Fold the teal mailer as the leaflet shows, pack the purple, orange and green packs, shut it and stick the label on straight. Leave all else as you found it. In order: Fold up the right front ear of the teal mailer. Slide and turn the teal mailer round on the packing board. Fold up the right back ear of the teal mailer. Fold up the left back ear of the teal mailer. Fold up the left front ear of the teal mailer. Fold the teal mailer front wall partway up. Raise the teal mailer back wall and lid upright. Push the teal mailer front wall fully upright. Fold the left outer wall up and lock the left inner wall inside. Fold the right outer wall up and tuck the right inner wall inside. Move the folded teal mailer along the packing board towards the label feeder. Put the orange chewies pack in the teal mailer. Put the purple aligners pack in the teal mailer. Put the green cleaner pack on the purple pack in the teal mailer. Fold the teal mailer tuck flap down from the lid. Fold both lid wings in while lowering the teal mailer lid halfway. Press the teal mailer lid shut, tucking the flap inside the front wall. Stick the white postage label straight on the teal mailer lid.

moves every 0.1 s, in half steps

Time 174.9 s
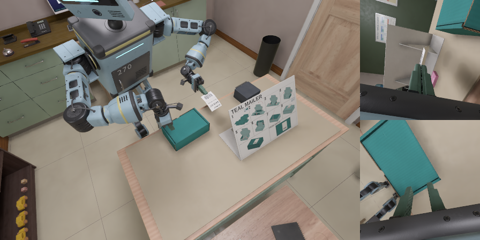C552 R473690383518598505525500403031e388636362 L520697441550513414493599511000e532650541

R508510500499500504500 L414502431e495548392
R511510501 L414500433e485550394
R509512502499498502500 L414500433e475550395
R509510502499498502500 L414500433502500501500e467548397
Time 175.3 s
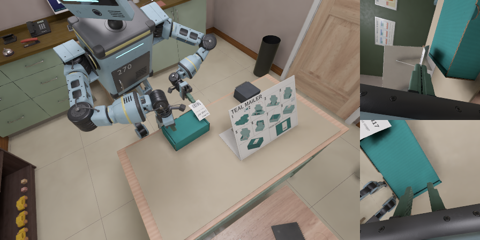C552 R475693384516599504526500403031e391636364 L501697426550513414494599511000e530661518

R511508501 L414498433e457544398
R509510502501500502500 L414502433e448542404
R508508500499498502500 L419504436500498500500e444538411
R506508500499498502500 L441520449e450532436
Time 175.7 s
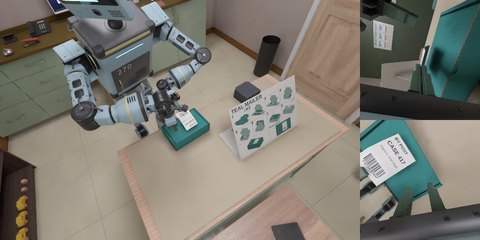C552 R477695384514599504527500404031e394637365 L483698411551513415493599512000e519671496

R504506501 L468536465e464526466
L490540478e480518487
L499542490
L503526495
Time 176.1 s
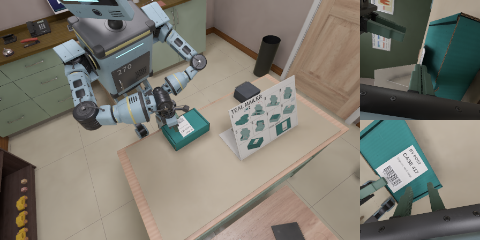C552 R477695384514599504527500404031e395637365 L479706405551514415493599512000e513676492

hold
hold
hold
L491500506500504500500
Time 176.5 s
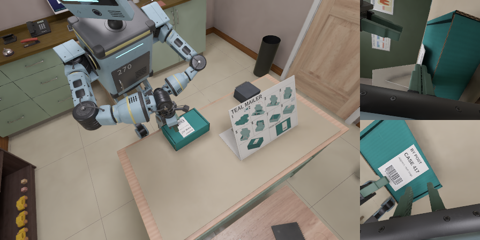C552 R477695384514599504527500404031e395637365 L479707405551514415493599512000e513676492

L484500510500508500500
L487500507
hold
hold
